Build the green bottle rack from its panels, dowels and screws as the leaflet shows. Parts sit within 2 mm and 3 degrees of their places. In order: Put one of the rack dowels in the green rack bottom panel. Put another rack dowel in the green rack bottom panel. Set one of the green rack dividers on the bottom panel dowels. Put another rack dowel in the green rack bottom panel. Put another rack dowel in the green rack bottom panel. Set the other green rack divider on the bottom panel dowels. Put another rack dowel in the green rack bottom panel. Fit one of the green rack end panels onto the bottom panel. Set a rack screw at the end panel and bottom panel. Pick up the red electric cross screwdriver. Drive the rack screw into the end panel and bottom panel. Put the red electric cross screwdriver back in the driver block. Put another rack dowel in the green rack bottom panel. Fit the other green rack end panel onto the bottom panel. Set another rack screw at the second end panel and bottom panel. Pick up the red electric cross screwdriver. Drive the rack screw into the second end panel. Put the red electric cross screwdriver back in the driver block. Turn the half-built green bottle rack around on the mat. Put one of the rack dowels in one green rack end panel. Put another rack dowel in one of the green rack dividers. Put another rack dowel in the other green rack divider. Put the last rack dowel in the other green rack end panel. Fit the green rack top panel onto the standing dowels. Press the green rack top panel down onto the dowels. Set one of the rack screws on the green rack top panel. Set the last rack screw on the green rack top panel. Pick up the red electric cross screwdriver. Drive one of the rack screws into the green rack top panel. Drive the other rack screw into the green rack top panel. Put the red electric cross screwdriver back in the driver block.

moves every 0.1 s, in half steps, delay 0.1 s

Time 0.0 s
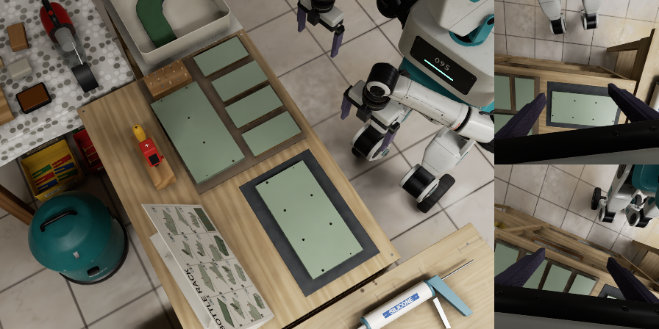C567 R538848502500600500570500428128e555786575 L564830414500600500570500428128e632783389

hold
R500494500 L500494500
R500482500e500482500 L500482500e500482500
R500472500e498470501 L500472500e499470498
R500474500e498470501 L500474500e499470498
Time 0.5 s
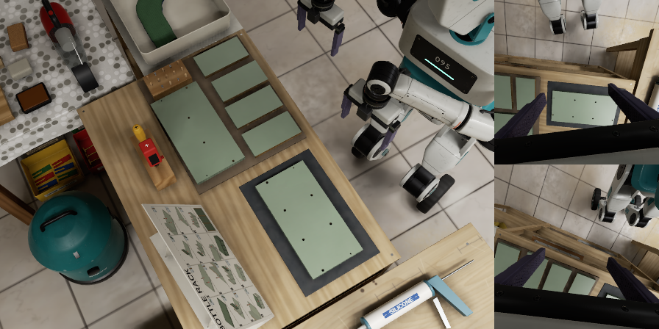C567 R538845502500600500570500428128e555785575 L564827414500600500570500428128e632781389

R500486500 L500486500
hold
R500500500 L500500500
hold
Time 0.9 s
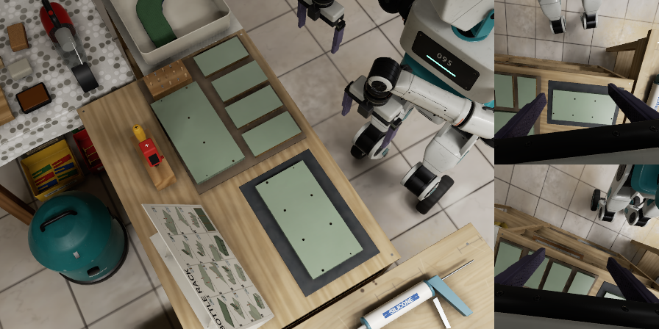C567 R538843502500600500570500428128e555781575 L564825414500600500570500428128e632777389

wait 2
L499502504502500501500
L496504516509502502500
L495506526518504503500
L493506540525506505500e508510483
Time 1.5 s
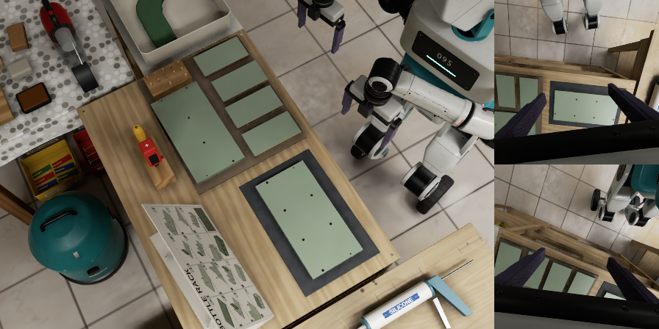C567 R538843502500600500570500428128e555781575 L564825415499600503569503428128e632778388

L493504552532508509500e511510480
L492500565541508511500e513520473
L493490575547506511500e514528469
L493476581553504511500e515530466
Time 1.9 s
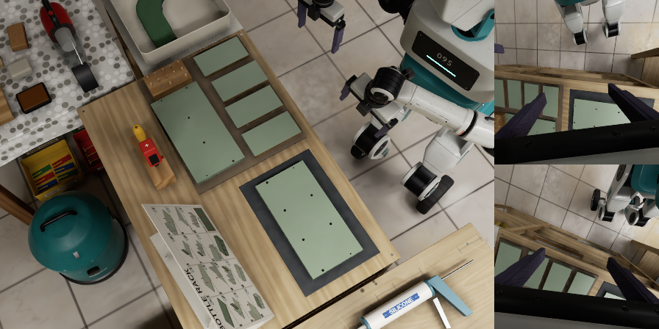C567 R538843502500600500570500428128e555781575 L562826427494596527565524428128e634781383

L494460585560502513500e520534463
L495440583567498516500e525540459
L497418574573494514500e527546459
L494396558577490513500e532550459
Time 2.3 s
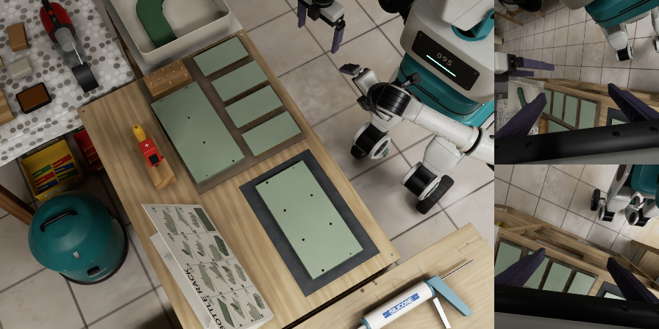C567 R538843502500600500570500428128e555781575 L560818445485574565559560446128e638789376

L492380536580484510500e536550460
L488370508583478507500e540558459
L484364475584472502500e545558462
L480370439584468496500e550562464
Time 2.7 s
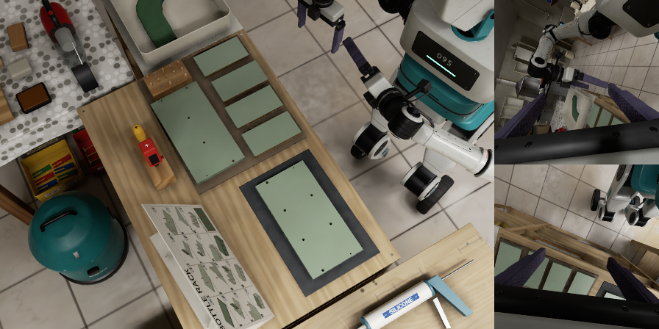C567 R538843502500600500570500428128e555781575 L559792453471523593557582497128e646799367

L475386407585464490500e555560469
L470412378582460482500e559562472
Re500498500 L466446356579458472500e562562477
L465482341573458466500e564556483
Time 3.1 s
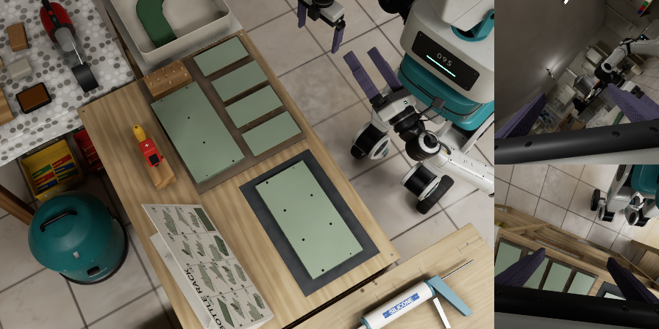C567 R538843502500600500570500428128e555781575 L553768434445471578554559560128e658812360

L466518335566456462500e561546488
L472538335556454458500
L481564343547456455500
L494584354542458452500e558520497
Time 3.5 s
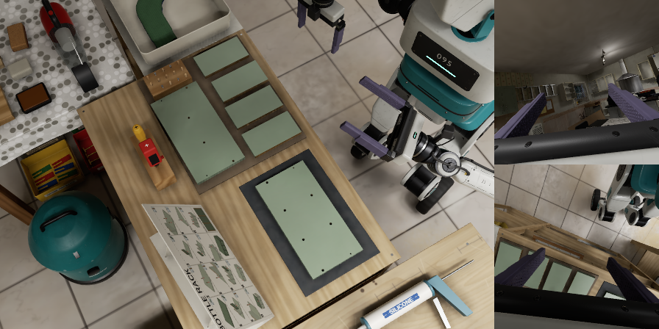C567 R538843502500600500570500428128e555781575 L546769399415462536537506593128e672821357

L509604370539462449500e554520501
L524620393534468446500e549514502
L539626413530474445500e547508503
L552630437528478446500e547504505
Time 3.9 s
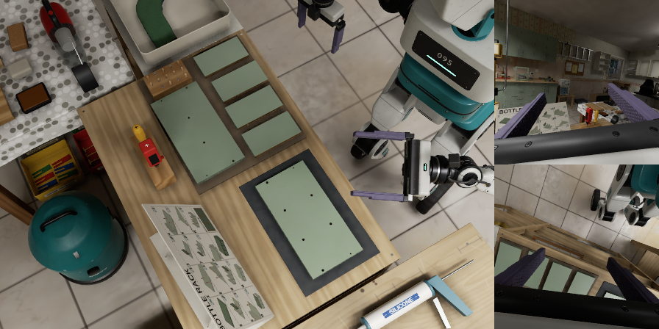C567 R538843502500600500570500428128e555781575 L548791370400492502504470595128e684825357

L565626458526482446500e543504506
L576620473524488447500e540500507
L583614490522494448500e538498508
L585602504519496451500e538496508
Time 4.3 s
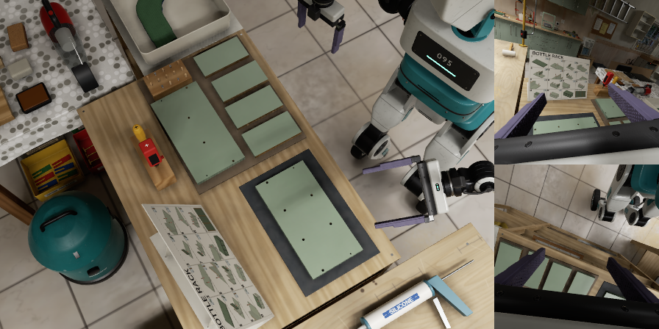C567 R538843502500600500570500428128e555781575 L562819360406533491476455586128e695826358

L586590514518498455500e529498508
L583578519517502458500e527498507
L580564522514504462500e521496506
L573550522511504467500e521496506
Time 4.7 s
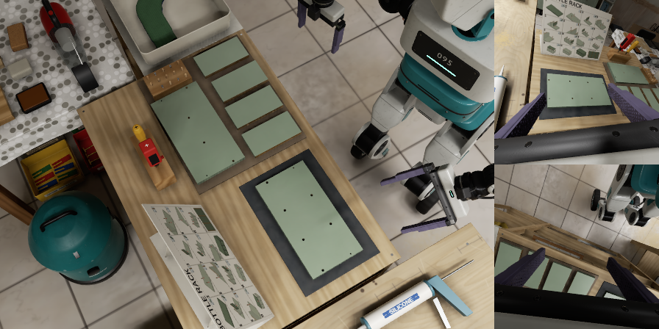C567 R538843502500600500570500428128e555781575 L581839362423563497460455580128e703825360

L565540522509504472500e516498506
L554532519508504477500
L544524516507504481500
L531516512504504486500
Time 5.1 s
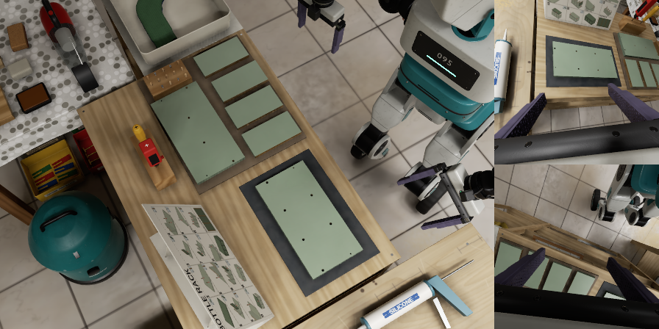C567 R538843502500600500570500428128e555781575 L596848367438578504453458578128e707825362

L519508507504502493500
hold
L502500499499500498500
hold
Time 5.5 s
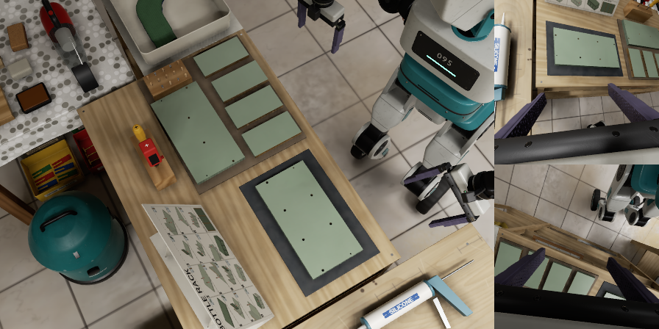C567 R538843502500600500570500428128e555781575 L601851369443582507451459577128e709824362

L498500501
hold
hold
R496500501498496501500
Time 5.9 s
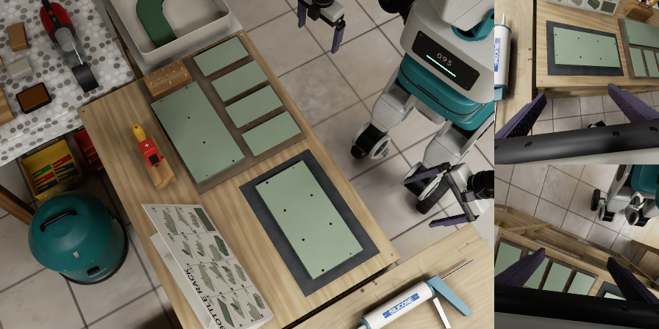C567 R538843502500600500570500428128e555781575 L600851369443582507451460577128e708824362

R490500503499492502500
R487502504497486503500e503506503
R482504503497482503500e505508509
R476504505495476506500e503516512
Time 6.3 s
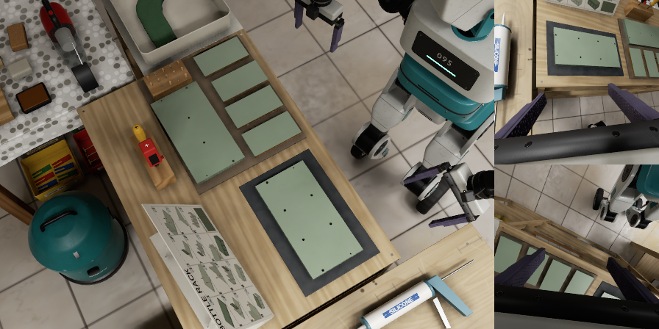C567 R536843503499600498575500434128e555782576 L600851369443582507451460577128e708824362

R473504508496472507500e502522514
R471506509494468508500e503526516
R467508508495462510500e503528516
R462508507497458511500e500528515
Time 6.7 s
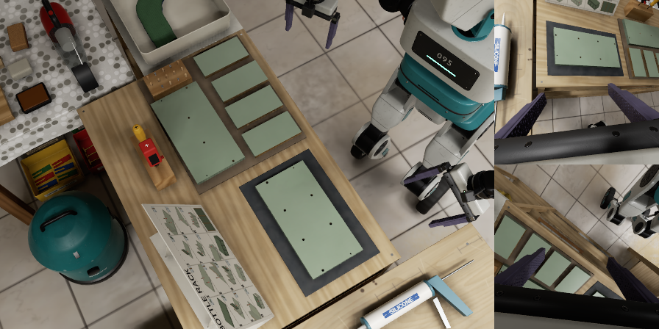C567 R530844504494600493588502453128e556787580 L600850369443582507451460577128e708824362

R461510508497454511500e497534511
R461512508498450513500e495540512
R460514506501446516500e495536510
R459516502501442518500e494536508
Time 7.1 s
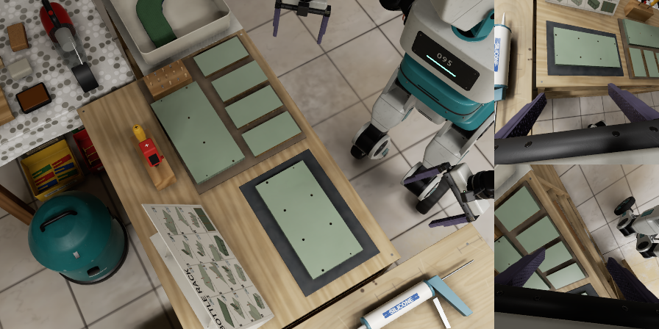C567 R521847506489599487599510488128e555795583 L600851369443582507451460577128e708825362

R460516499503440518500e488540503
R460516497506438519500e485540500
R458516494508436521500e482538497
R460516491509436522500e484536494
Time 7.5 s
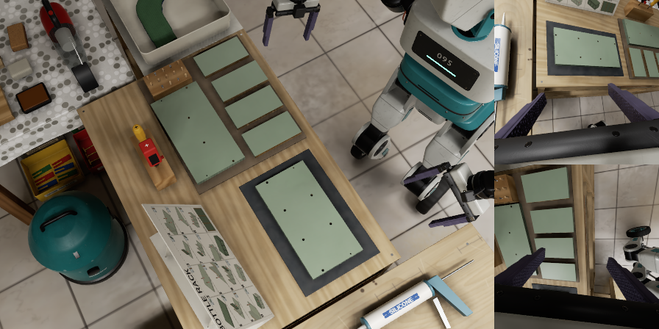C567 R512850505482597483591523534128e553803584 L600851369443582507451460577128e708825362

R459514489511436524500e483532492
R461512487513436523500e480528489
R462510484515436523500e480524487
R464508484518438524500e480520487
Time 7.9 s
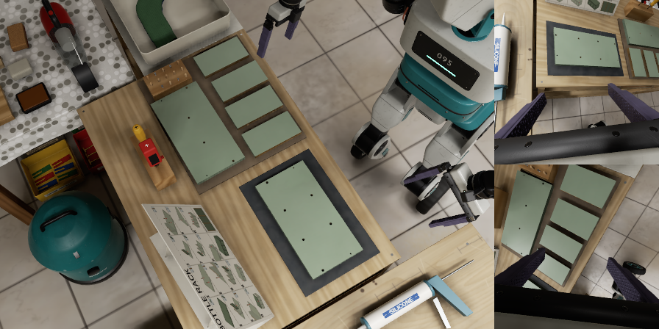C567 R503853503475595481559531574128e549811582 L600850369443582507451460577128e708824362

R466506483519440523500e476518484
R467504481519444523500e478512483
R470502482519448523500e481510485
R470498484519452522500e481508487
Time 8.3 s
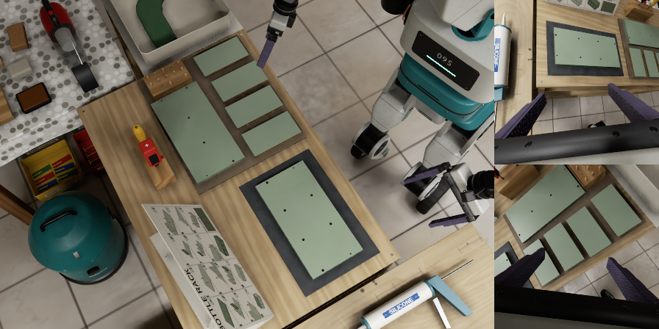C567 R496855499467593482516525596128e544815578 L600851369443582507451460577128e708824362

R473496485518456520500e486504488
R478496488518460518500e488502489
R482496489517466514500
R483496491514472512500
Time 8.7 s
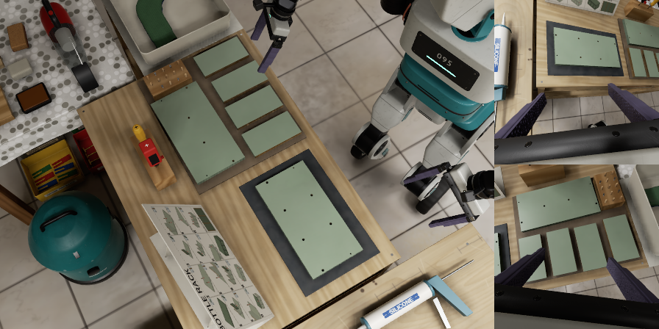C567 R490854495460590482481511598128e541816575 L600851369443582507451460577128e708825362

R485496492512478511500
R490496495509484508500
R495498497506492505500
hold
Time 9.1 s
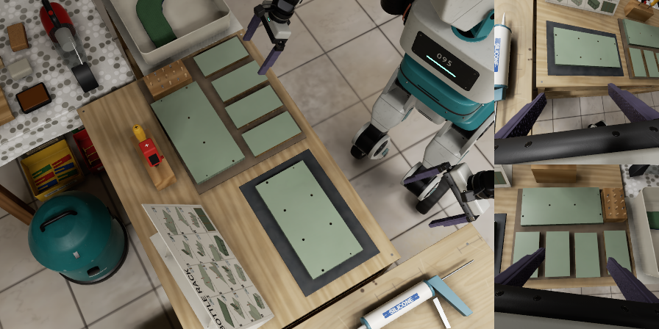C567 R487853494457589483466501594128e539816573 L600851369443582507451460577128e708825362

R500500500500498500500
R500500500
hold
hold
